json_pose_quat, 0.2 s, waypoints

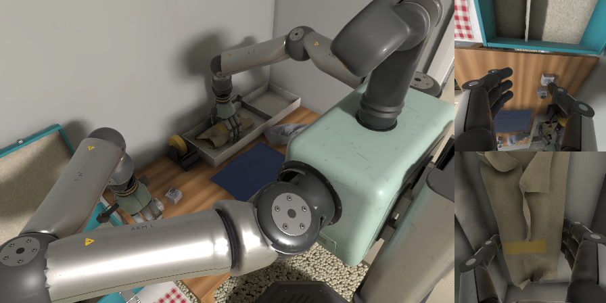R 668 -200 23, -1 0 -100, -100 -1 1, 98, tips 0 -58 145, 23 57 147, 0 57 147, -23 56 147. L 463 306 150, 13 -14 -98, 99 4 13, 59, tips 0 39 145, 23 -38 147, 0 -38 147, -23 -37 147. Base. Camera -94 495 886, 53 -49 -69, -70 -72 -3
{"right": {"position": [0.668, -0.200, 0.023], "rotation": [0.003, 0.712, -0.702, 0.000], "gripper": 0.098, "thumb": [0.000, -0.058, 0.145], "index": [0.023, 0.057, 0.147], "middle": [0.000, 0.057, 0.147], "ring": [-0.023, 0.056, 0.147]}, "left": {"position": [0.463, 0.306, 0.150], "rotation": [0.095, 0.692, 0.715, -0.003], "gripper": 0.059, "thumb": [0.000, 0.039, 0.145], "index": [0.023, -0.038, 0.147], "middle": [0.000, -0.038, 0.147], "ring": [-0.023, -0.037, 0.147]}, "base": [0.000, 0.000, 0.000]}

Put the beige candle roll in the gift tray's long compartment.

{"right": {"position": [0.667, -0.200, 0.024], "ring": [-0.023, 0.057, 0.147]}, "left": {"gripper": 0.060, "ring": [-0.023, -0.038, 0.147]}}
